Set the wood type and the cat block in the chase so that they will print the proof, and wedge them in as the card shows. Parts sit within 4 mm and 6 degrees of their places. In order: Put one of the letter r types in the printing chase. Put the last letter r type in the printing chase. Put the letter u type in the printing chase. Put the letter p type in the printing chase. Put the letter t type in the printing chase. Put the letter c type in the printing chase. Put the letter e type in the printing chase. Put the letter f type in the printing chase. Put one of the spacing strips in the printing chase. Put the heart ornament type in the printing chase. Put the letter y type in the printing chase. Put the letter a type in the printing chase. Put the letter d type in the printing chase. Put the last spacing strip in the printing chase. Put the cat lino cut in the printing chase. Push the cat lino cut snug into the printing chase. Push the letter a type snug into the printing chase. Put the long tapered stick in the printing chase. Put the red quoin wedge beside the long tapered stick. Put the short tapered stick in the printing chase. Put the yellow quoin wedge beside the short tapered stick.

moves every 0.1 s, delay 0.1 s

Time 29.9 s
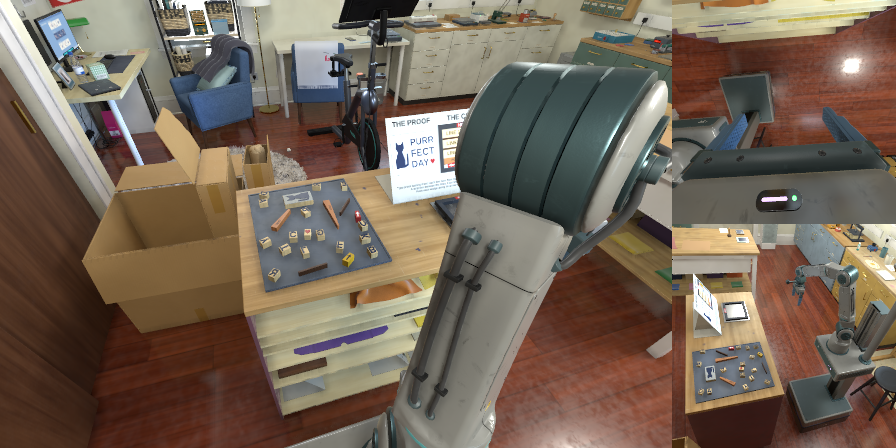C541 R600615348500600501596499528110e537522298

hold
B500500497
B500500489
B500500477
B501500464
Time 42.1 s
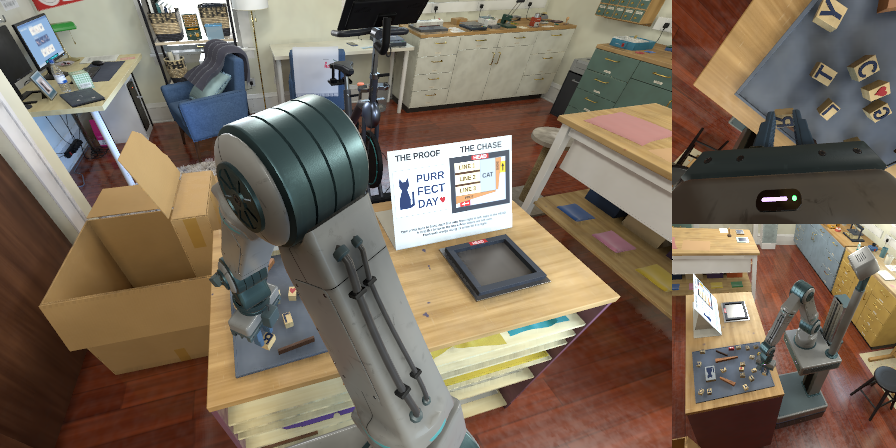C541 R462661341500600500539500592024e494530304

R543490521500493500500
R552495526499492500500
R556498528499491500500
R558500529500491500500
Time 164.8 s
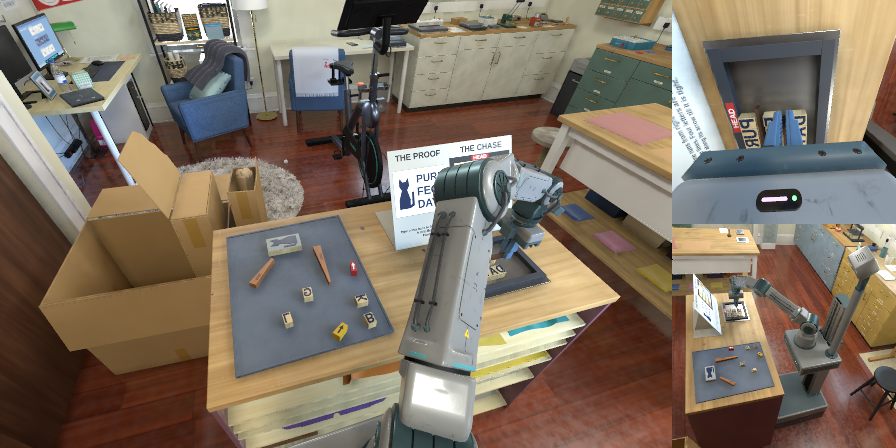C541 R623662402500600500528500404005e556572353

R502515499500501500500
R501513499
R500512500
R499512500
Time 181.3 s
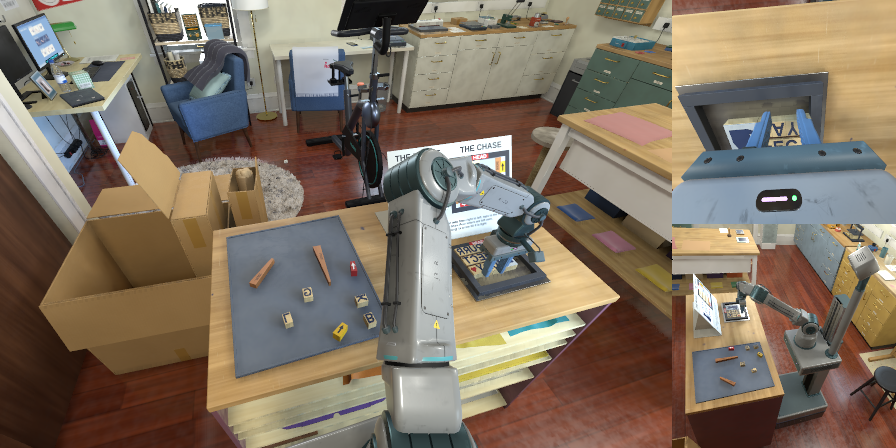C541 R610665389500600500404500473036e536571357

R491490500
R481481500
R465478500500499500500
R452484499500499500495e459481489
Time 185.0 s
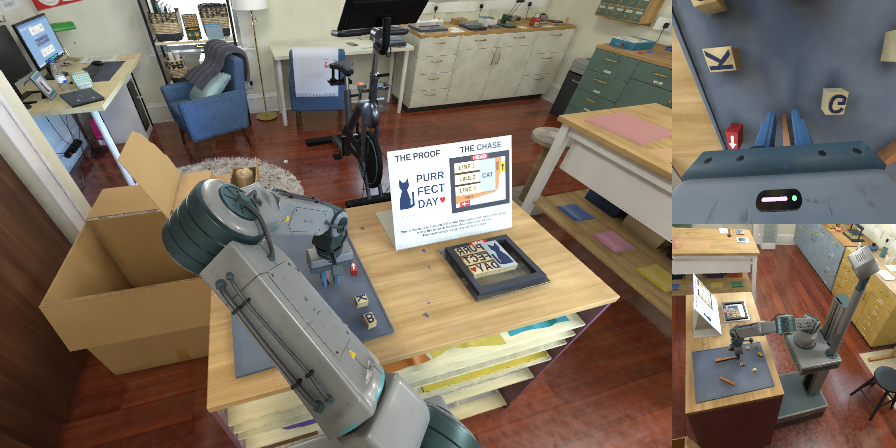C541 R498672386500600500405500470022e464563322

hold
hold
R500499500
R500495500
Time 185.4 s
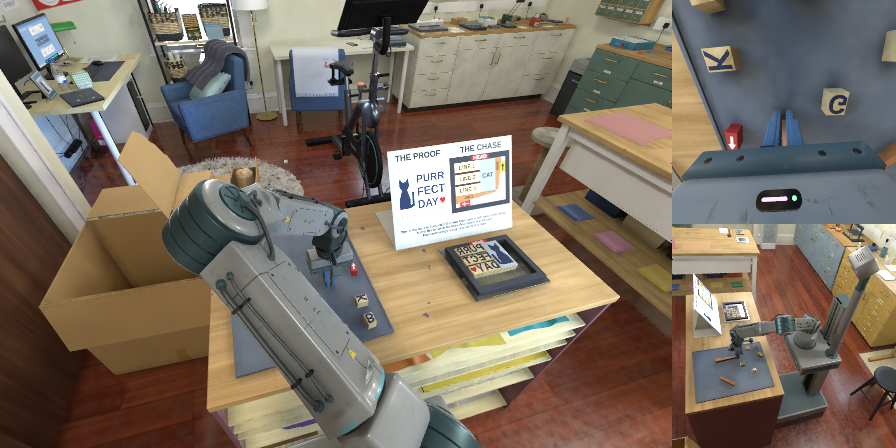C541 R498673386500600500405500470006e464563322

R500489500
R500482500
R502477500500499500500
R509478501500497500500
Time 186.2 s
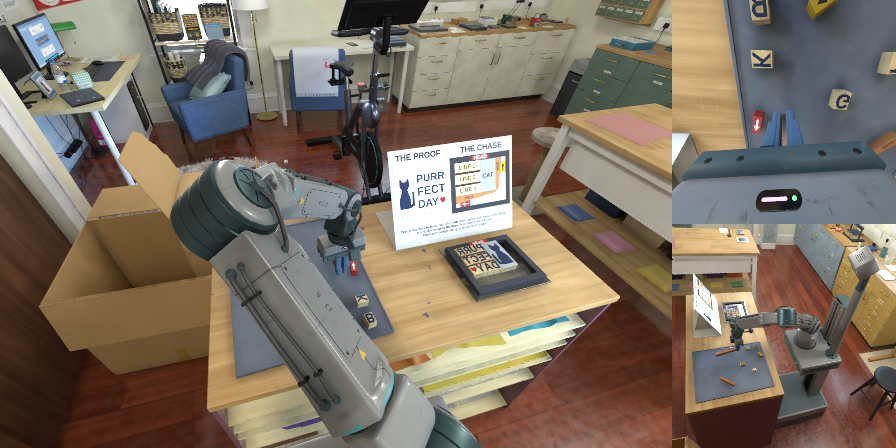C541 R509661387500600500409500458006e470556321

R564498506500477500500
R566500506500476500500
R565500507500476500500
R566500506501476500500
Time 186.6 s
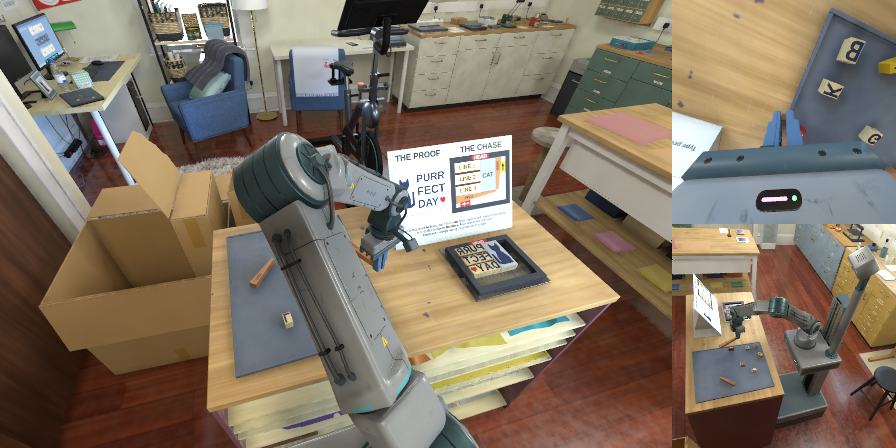C541 R531660389500600499425499434006e486552332

R565500506501476500500
R566500506500476500500
R566500507500476500500e546507521
R565500506500476500500e546509519
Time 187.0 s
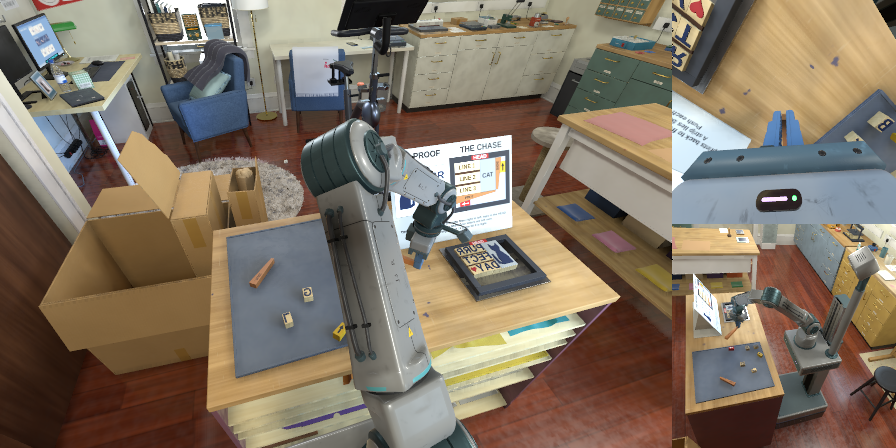C541 R562660392500600500455500410006e505552341

R565500506500476500500e548510516
R566500506501477500500e550512514
R566500506501476501500
R565500507501476501500
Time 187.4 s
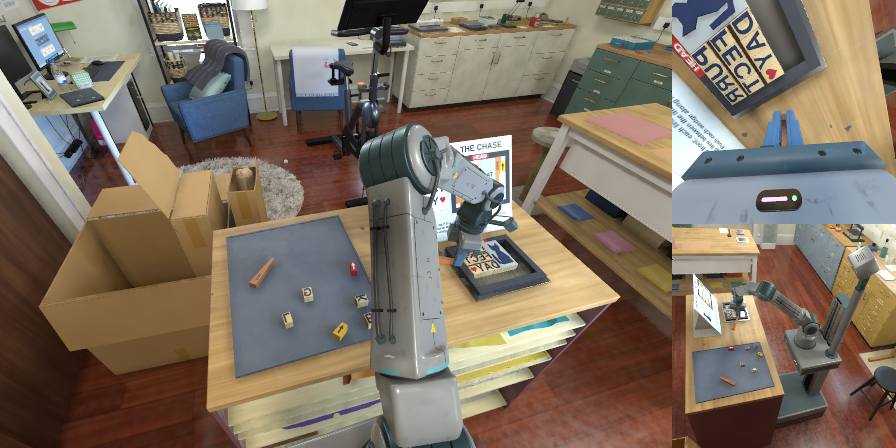C541 R585660394500600500484500401006e525557348

R565500506500476500500
R565501506500478500500
R565502506501480500500
R561503506501485500500
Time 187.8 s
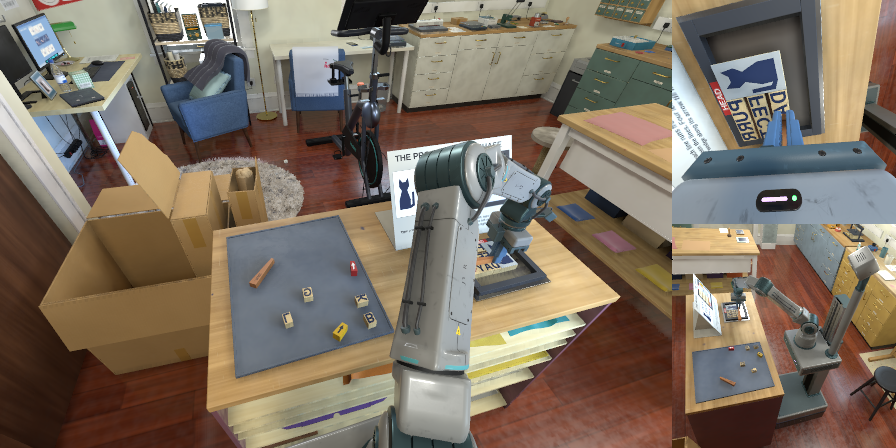C541 R616660396500600499521499402006e547564351

R555504505501490500500
R541504504
R527504503
R513502502
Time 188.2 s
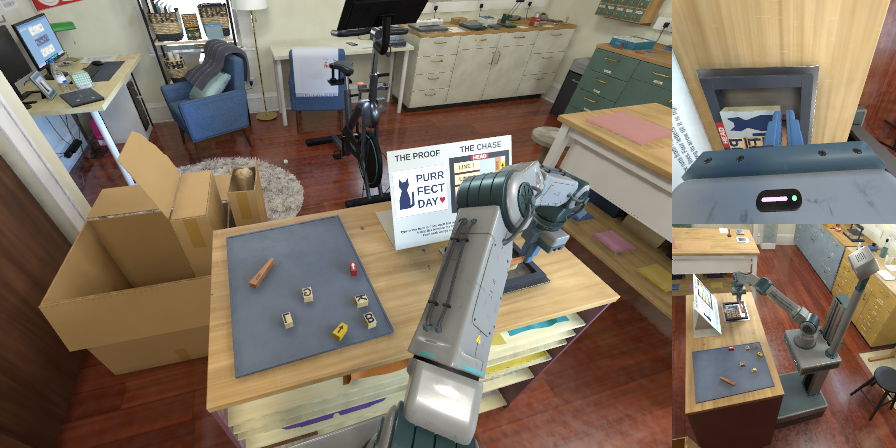C541 R636661398500600500533500406006e565576351

hold
hold
hold
hold
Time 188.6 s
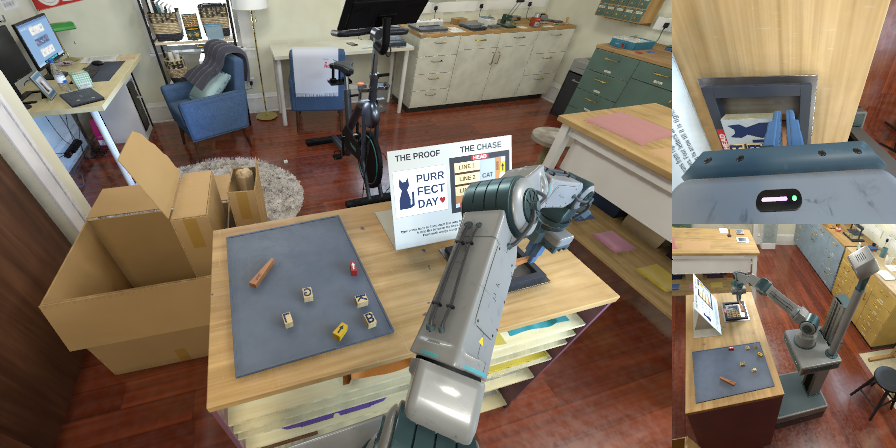C541 R638662398500600500533500405006e569578351

R500506500
R500513500
R500517500e500511505
R500516500
R499514501
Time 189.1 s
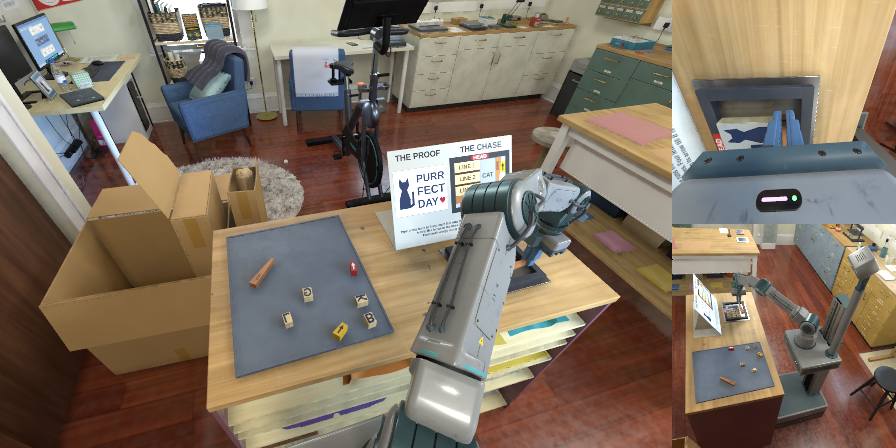C541 R638666398500600500532500405006e569581352

R499512502
R499509502
R498506502
R498504502
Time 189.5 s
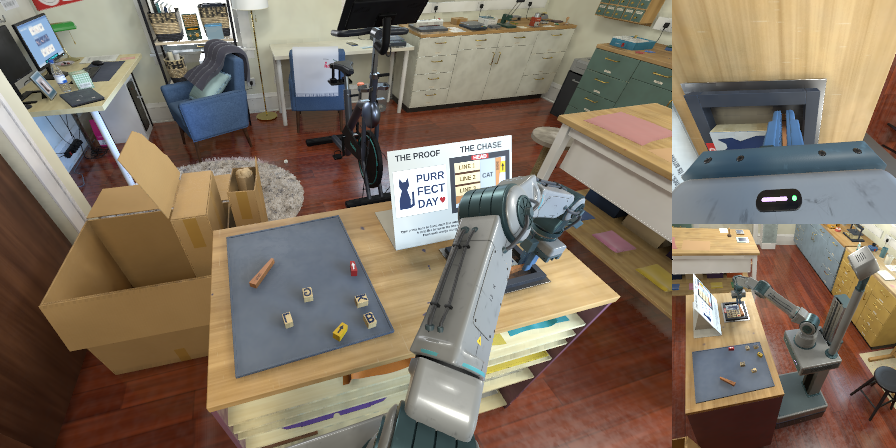C541 R638671399500600500532500405006e569584353

R498502502500499500510
R499502501500499500507
hold
hold
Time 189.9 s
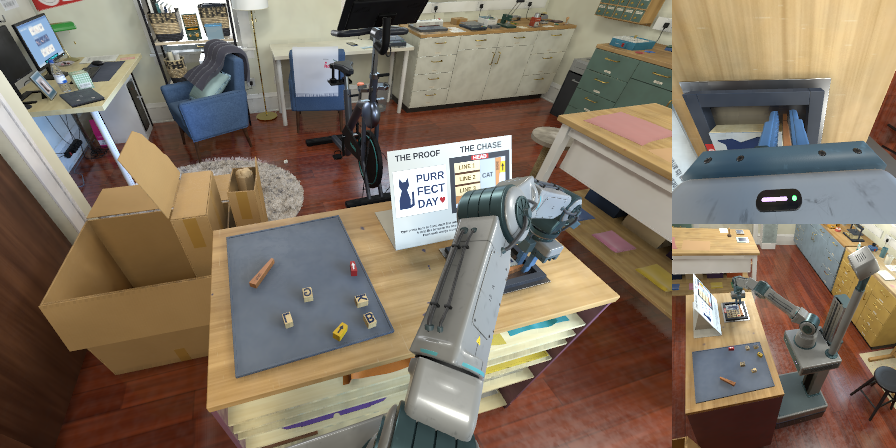C541 R637672400500600500533500406013e569584353

R500499500
R500495500
R500490500
R500483500
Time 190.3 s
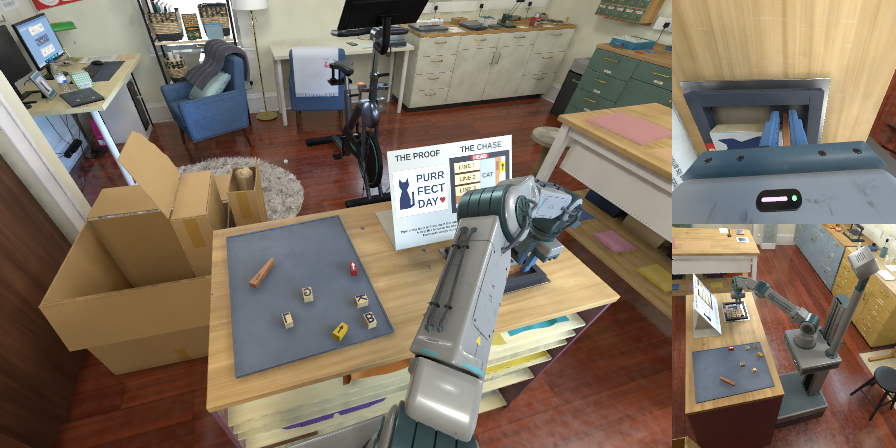C541 R637671399500600500533500406013e569584353

R499478500
R492475500500501500500
R481477499500502500500
R466480500500503500500
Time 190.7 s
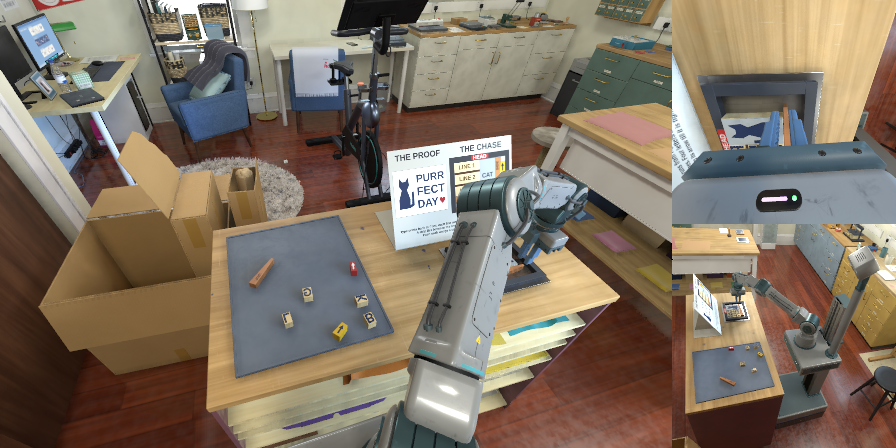C541 R635662400500600500532500405013e567579352

R453485500499503500513
R443491499499504500500
R439496499500504500512e451473499
R437499498500504500500
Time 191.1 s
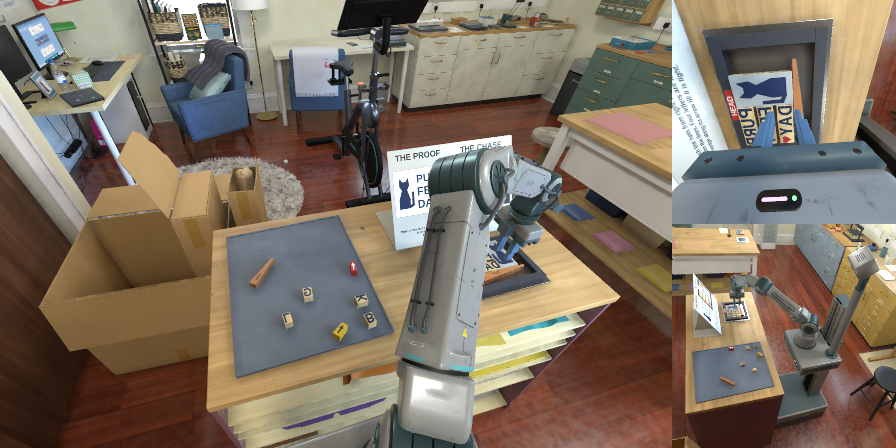C541 R615657399500600500528500404037e552567351

R436500499499504500513
R436500499499505500500
R436499499500505500500
R436499498500504500500
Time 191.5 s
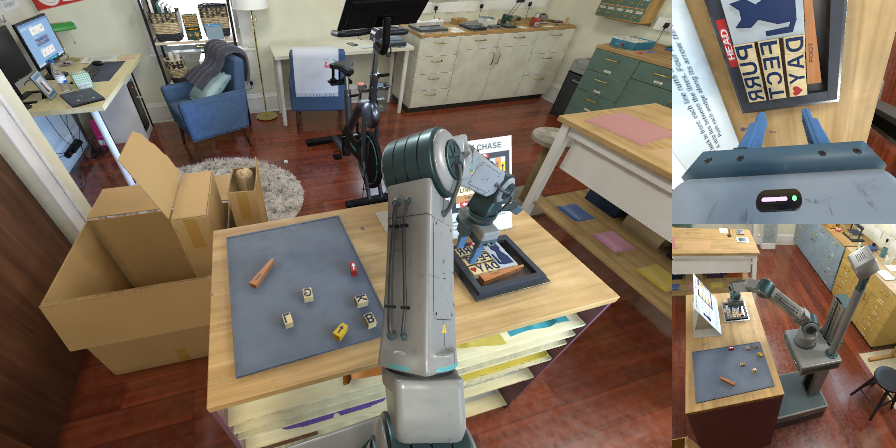C541 R589658399500600500521500402051e533558349

R436499498500504500500
R436500499499504500500e459491487
R436500500499505500500e459494487
R436500499500505500500e461494485
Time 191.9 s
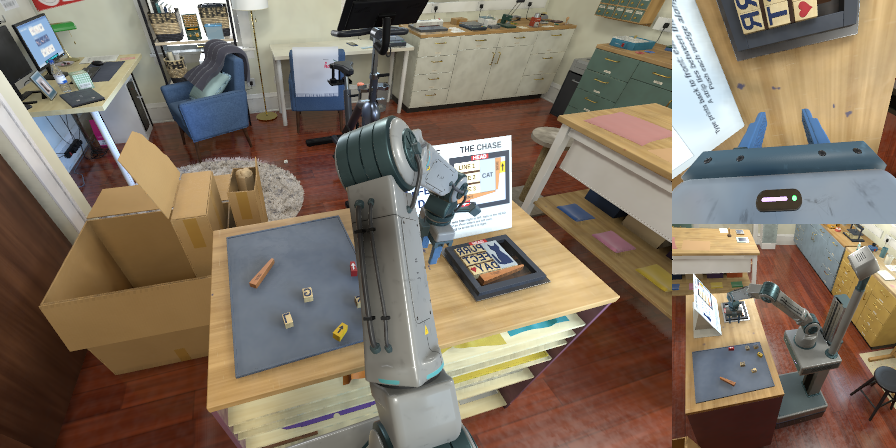C541 R563657399500600500516500401051e516552344

R437500499500504500500e464494484
R437501498500504501500e465497484
R437502499500503501500
R440504499500503500500
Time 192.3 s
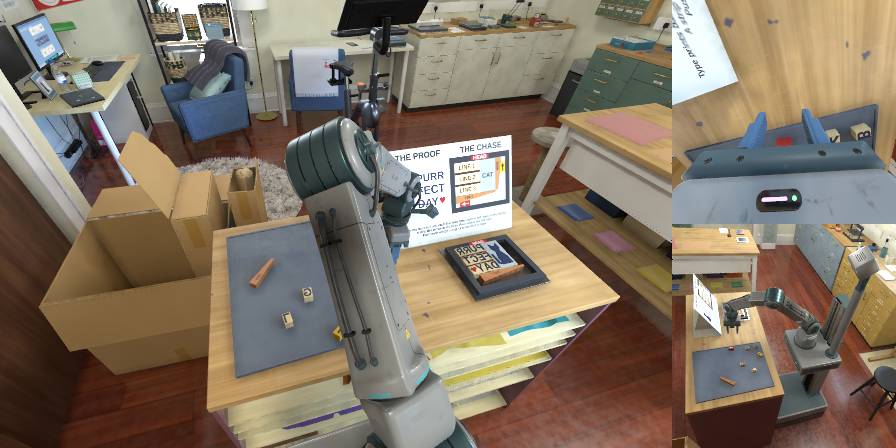C541 R537658398500600500509500400051e500550337

R447505499
R460506499
R473506500
R487504500
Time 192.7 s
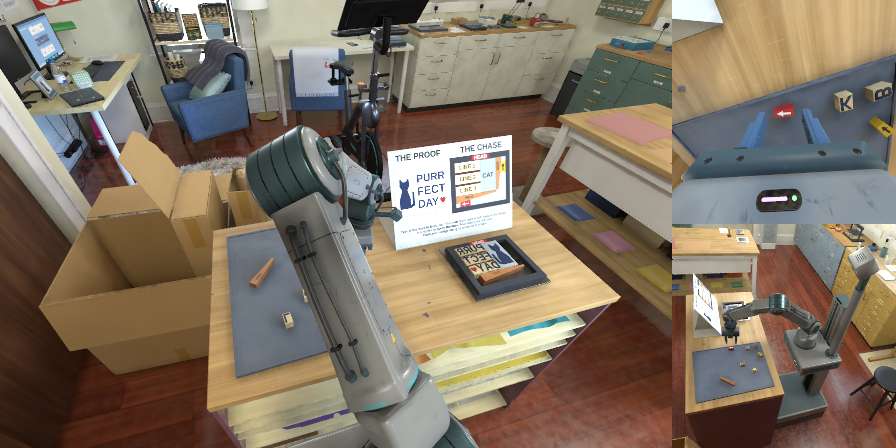C541 R518659398500600500507500400051e489550332

R496501500
hold
hold
R500500500
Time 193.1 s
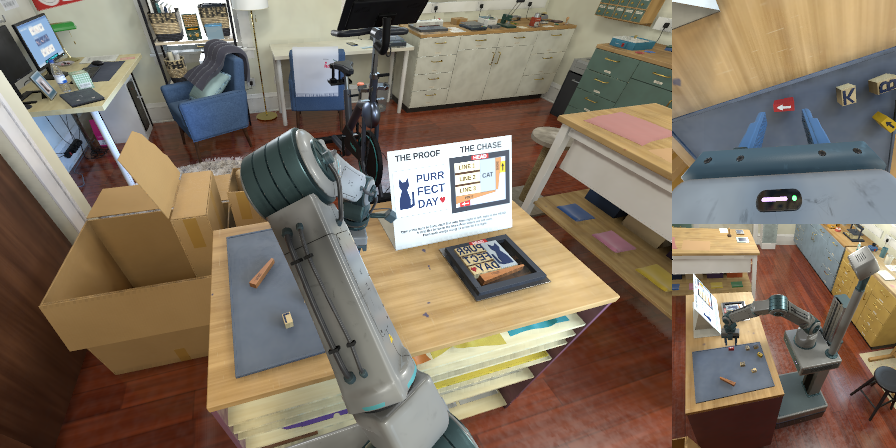C541 R515660398500600500507500400051e488551332

hold
R500502500
R501511500500501500500
R501520500
R501521500500501500500
R500516499
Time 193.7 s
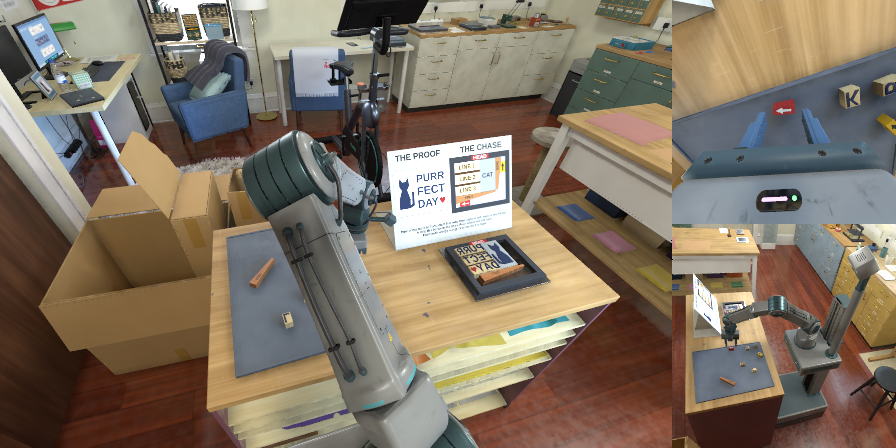C541 R515664398500600500506500400051e488553334

R500508500
R500504500500500500460
R500502500500500500460
R500501500500500500460
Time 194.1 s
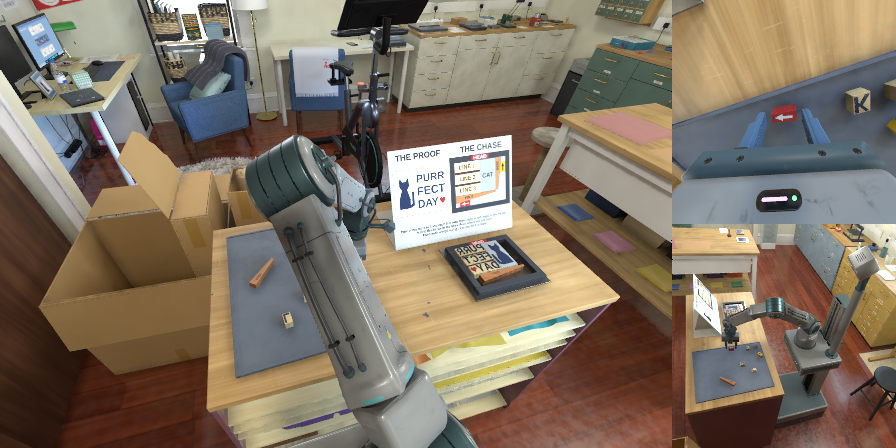C541 R515669398500600500506500400051e487555336

R500500500500500500490
R500500500500500500490
R500495500500500500490
R500490500
R500482500
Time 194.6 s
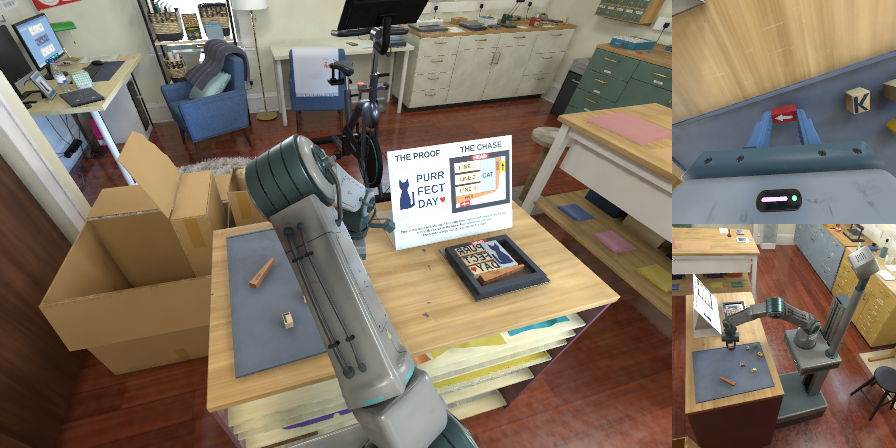C541 R515668398500600500506500400035e487555335

R501477500
R508477499500496500500
R519482498500490500500
R535487498500482500500
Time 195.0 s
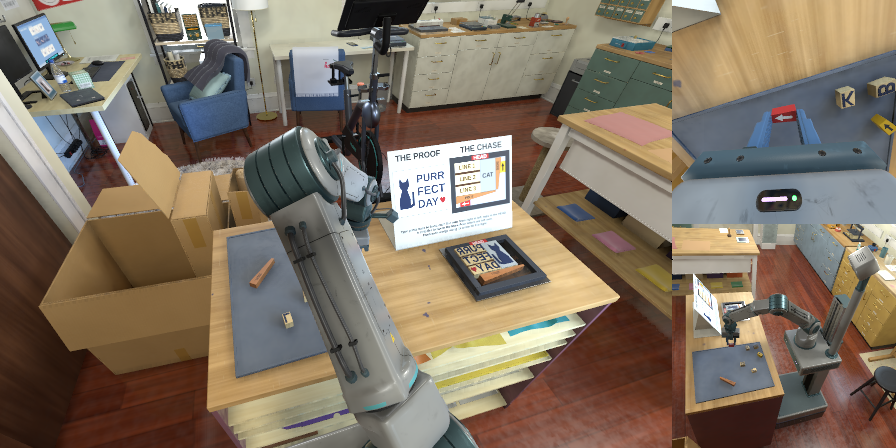C541 R517659398500600500510500400035e489551332

R548490498499475501500e530490507
R557495497499470501500
R563498496500468500500
R565500496500467500500
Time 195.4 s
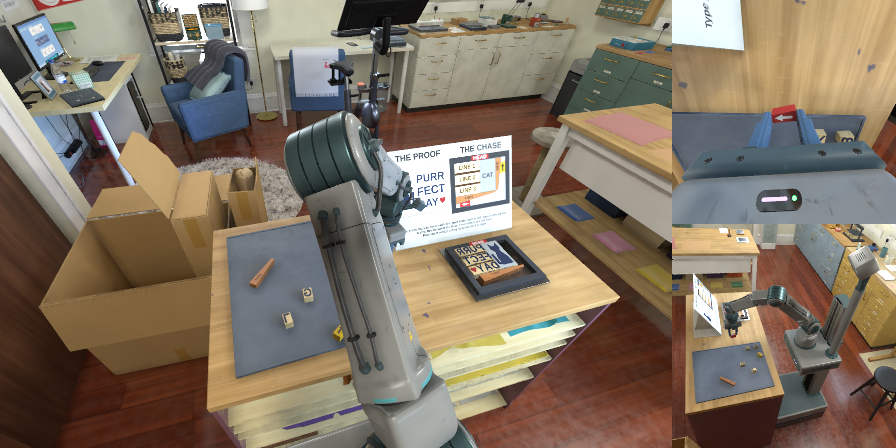C541 R537656397500600500545500411035e501547334

R565500496500466500500
R564500496500466500500
R565500496500466500500
R565499495500466500500
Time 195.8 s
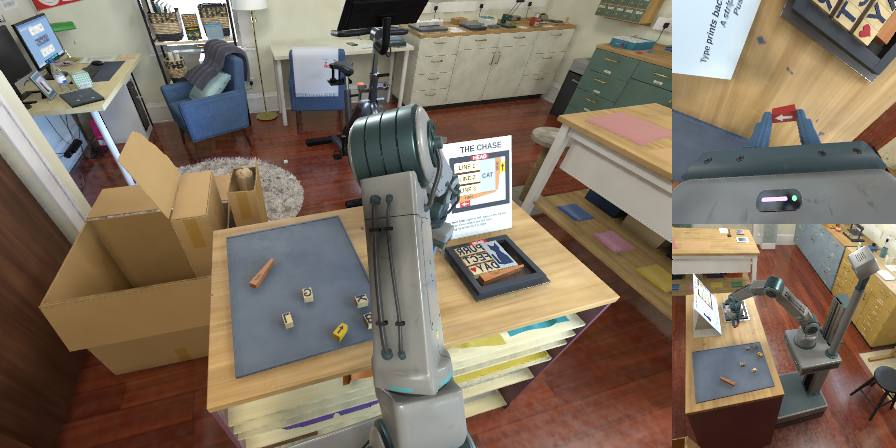C541 R564656395500600500581500441035e519545338

R565500496500465501500e545507505
R564500496501465501500e545509504
R565501496501466500500
R565501496501469500500
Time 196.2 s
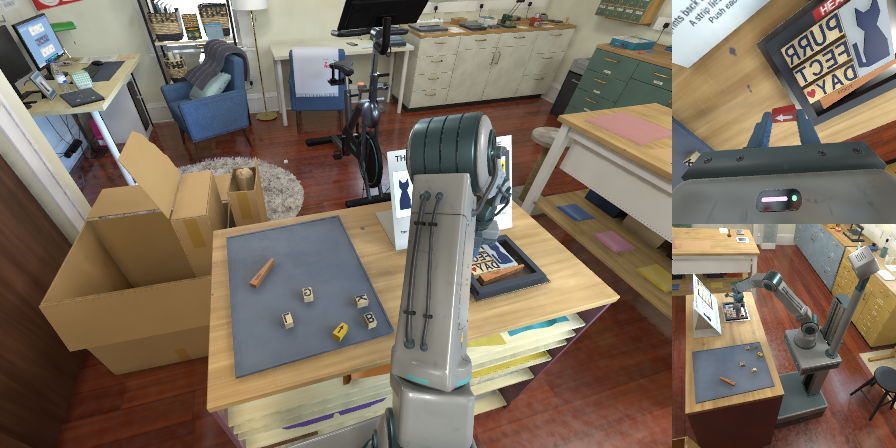C541 R590656393500600500599500487035e538548340

R564502496500472500500
R560503496500478500500
R553504497501485500500
R540504497501492500500
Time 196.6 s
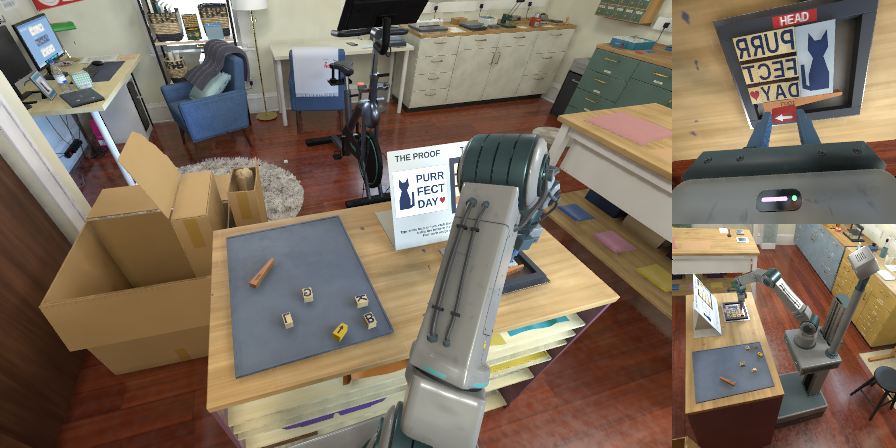C541 R616657391500600499597500523035e557554341

R527503498
R513502499500500499500
R504501500
hold
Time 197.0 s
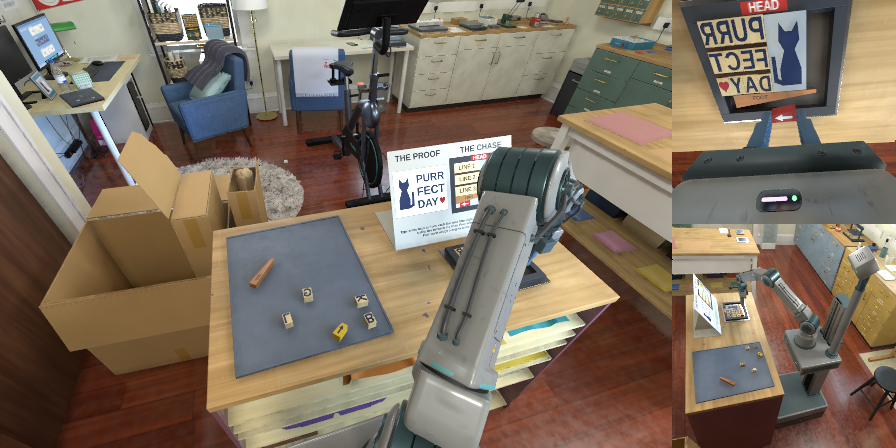C541 R626658390500600500596500527035e566559341

hold
hold
R499507500
R499514501
R499518501
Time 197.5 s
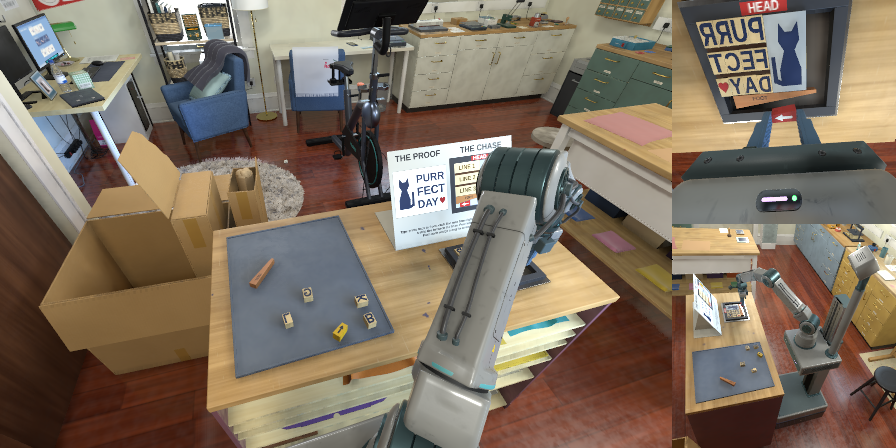C541 R626659391500600500596500527035e566560341

R499516500
R499514499
R499511499
R497508498
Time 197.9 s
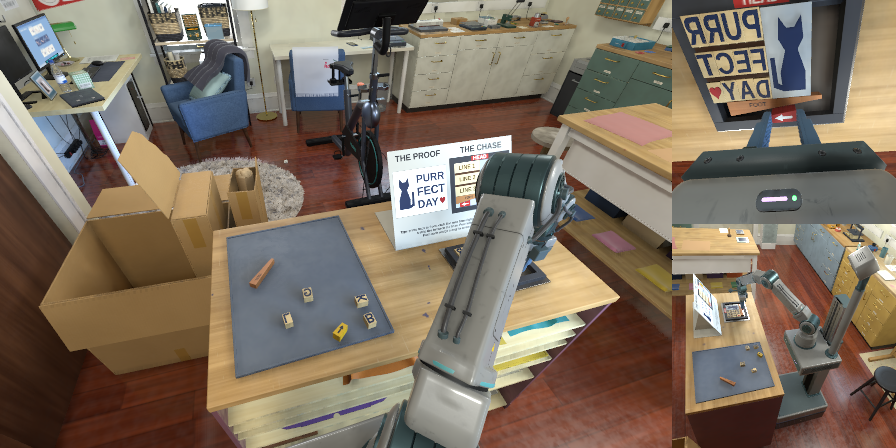C541 R625666391500600500596500527035e567563343

R494506497500499500500
R489503496
R484502494
R479502493
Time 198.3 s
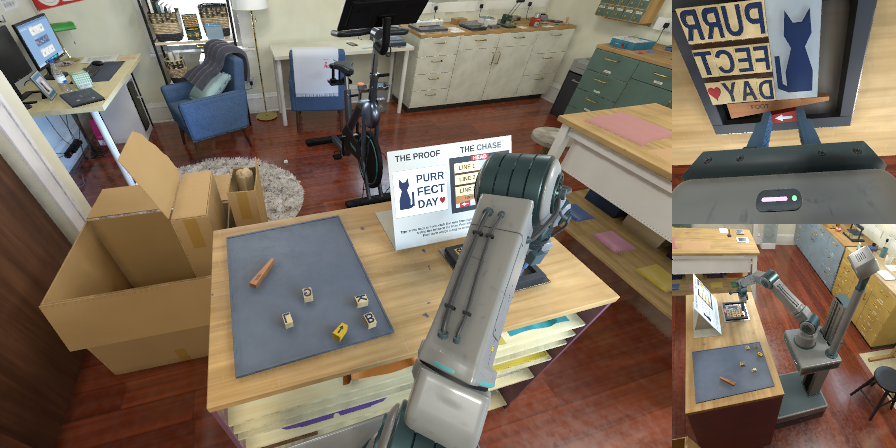C541 R623668390501600500596499528035e566562343

R477501493e485490499
R477501493e484490499
R479501493
R481501494
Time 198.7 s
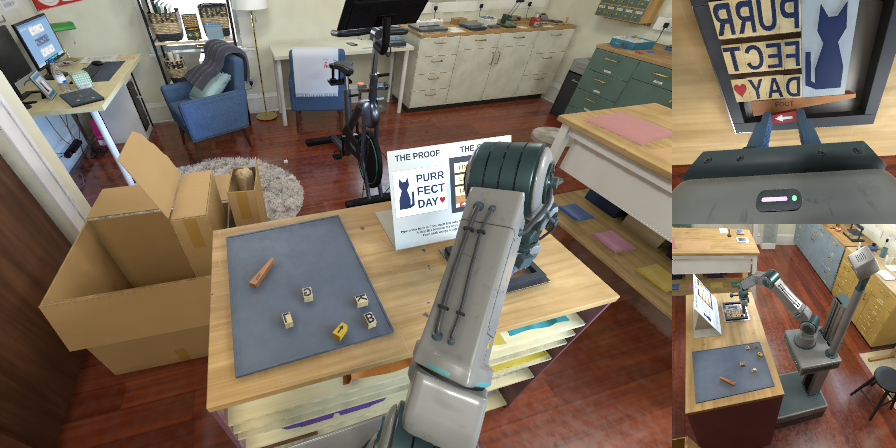C541 R614668387500600500596500528035e560557342

R484501495
R486501496
R489500497
R492500498
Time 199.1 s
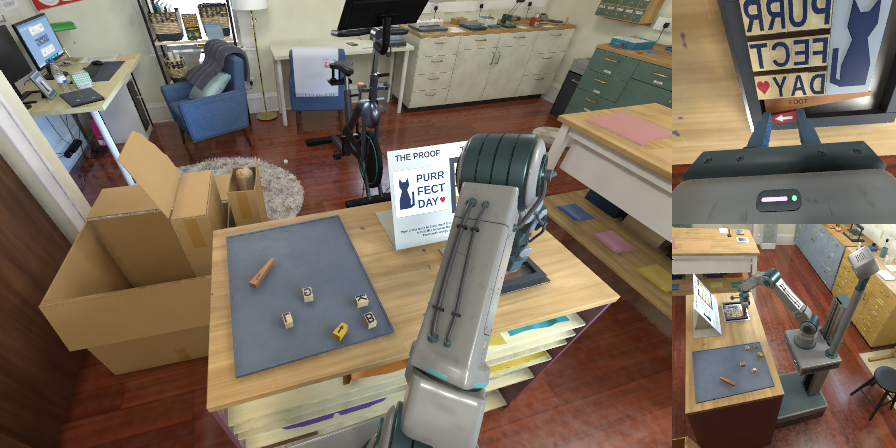C541 R608669385500600500596500528035e557554341

R495500499
hold
hold
hold
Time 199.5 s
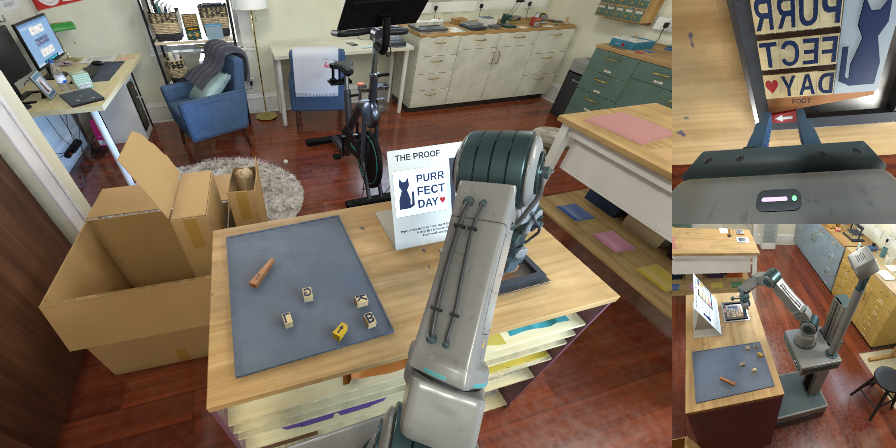C541 R605669384501600500596500527035e555553340

R499500500500500501512
R500500500
R501499500
R501498500
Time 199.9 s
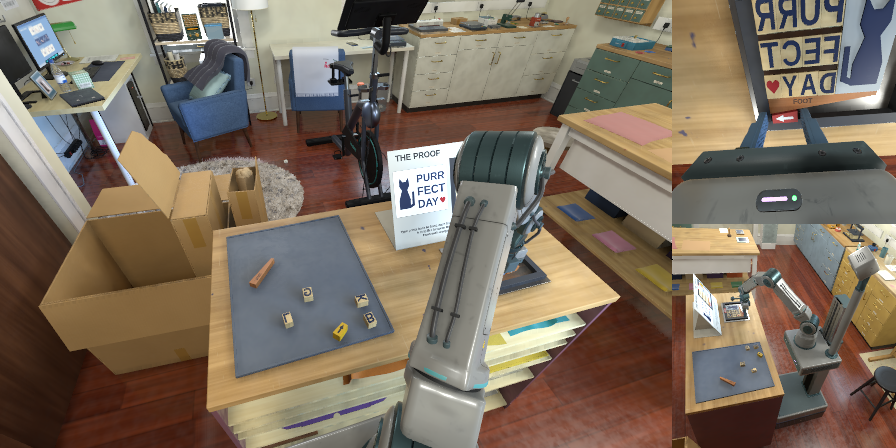C541 R605669384500600500596500527047e556553340

R500492500
R499486500
R492480501500501499500
R482479503500503499500
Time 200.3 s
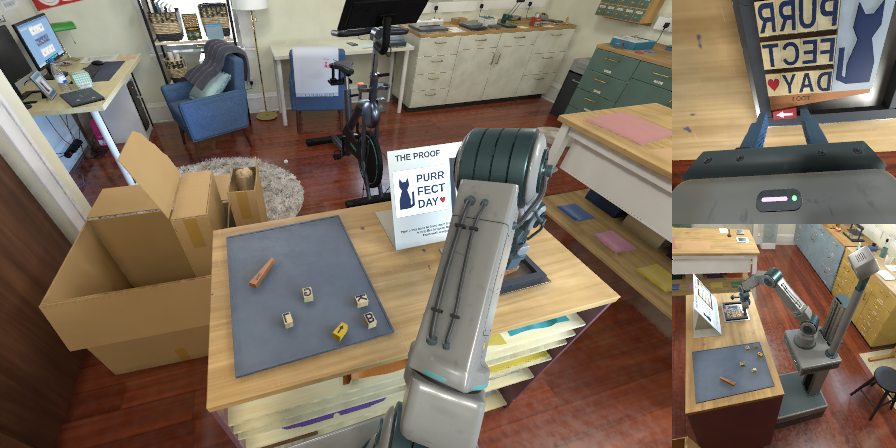C541 R605666384500600500596500527047e555552339

R466480505500505500500
R453484506500507500492
R443491507500508500500
R437497508499509500492
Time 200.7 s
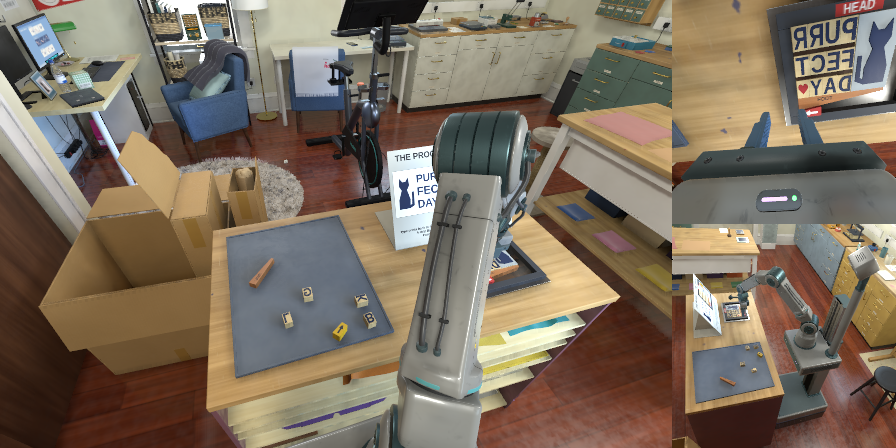C541 R590657386500600500598500520039e545545336

R436500508499509500500
R435500508500509500493
R435499508500510500500e461496497
R435500508500510500500
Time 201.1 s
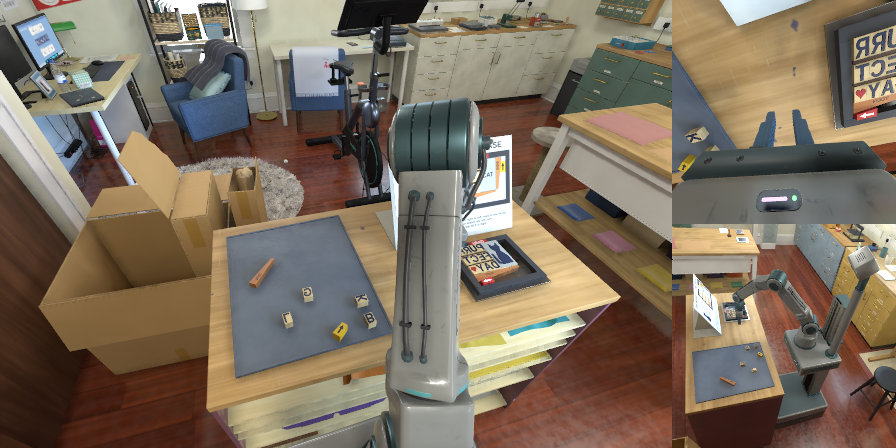C541 R563657390500600500600500506024e531541334

R436501509500509500500
R436500509500509500500
R436499508500509500500
R435500508500510500500
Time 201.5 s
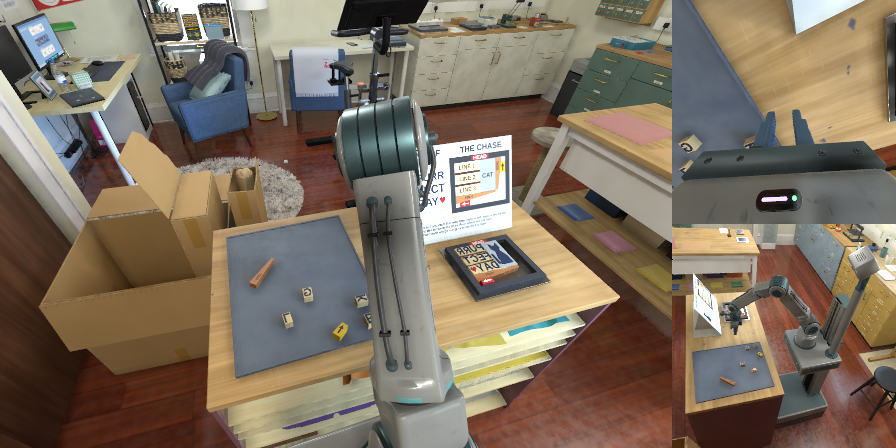C541 R537657394501600500600499493024e515541333

R435500508500510500500
R436500508500509501500
R436500508500509501500
R436501508500509500500e464513496
